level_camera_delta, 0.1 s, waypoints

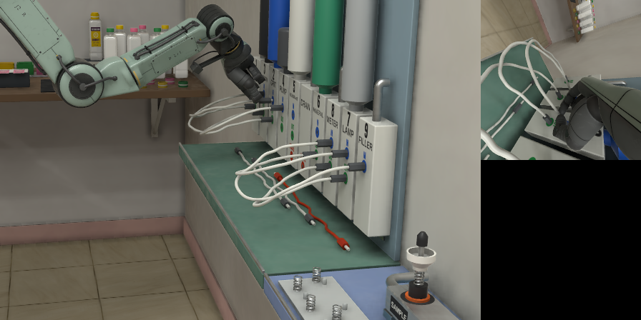R 54 388 1981, 61 79 1, -12 9 99, 0, tips 23 45 130, 26 64 131, 8 54 76, -13 51 67. Camera 552, 0 26 96, 100 -2 0

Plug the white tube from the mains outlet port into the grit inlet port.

R509500501500496502500t500509495i501491495m500500501r500499501
